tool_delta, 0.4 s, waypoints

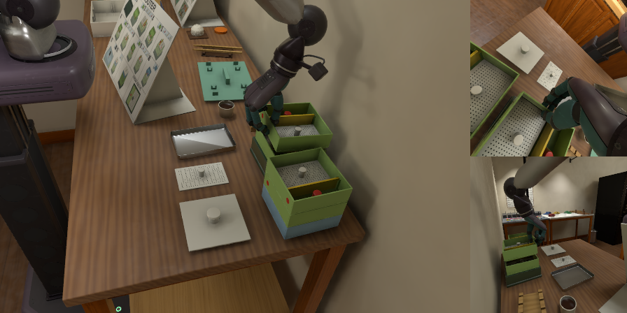R 105 491 654, 23 97 7, -92 24 -29, 0, tips 15 39 124, 23 53 124, 6 52 125, -10 40 61, -21 40 55. Base. Camera 625, 4 67 74, 100 -6 0

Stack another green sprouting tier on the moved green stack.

R574508450500500500501t502521491i499492496m499489494r500501497l500501498 B501500500
